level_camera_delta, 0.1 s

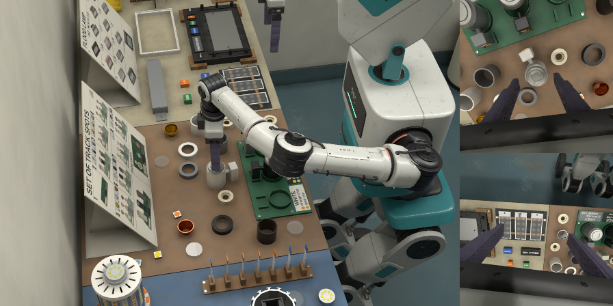R 122 1155 1549, 0 100 0, 9 0 -100, 128. L -43 1306 1186, 1 100 0, 0 0 -100, 69. Base. Camera 1422, 0 74 68, 100 0 0

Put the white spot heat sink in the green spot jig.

R500500500500500500500 L499511500500500501500
